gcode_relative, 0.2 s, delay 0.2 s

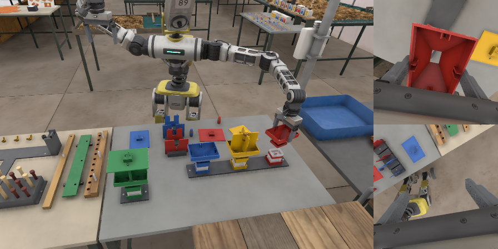R 301 -300 1317, 0 0 -100, 0 -100 0, 110. L 424 579 969, 0 0 -100, -84 -54 0, 89. Base. Camera 1296 199 1651, -79 -8 -61, -12 99 3

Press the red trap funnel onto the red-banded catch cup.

T2 G91 G1 X8.1 Y-2.0 Z-10.5 A-0.2 B0.3 C-4.2 S79.0
